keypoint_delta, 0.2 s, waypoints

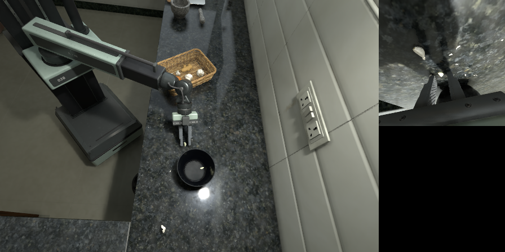R 66 857 355, 9 72 -69, 99 0 12, 25. Camera 1716, 9 88 46, 100 -10 0

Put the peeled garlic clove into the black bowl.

R500501498504501502496502501
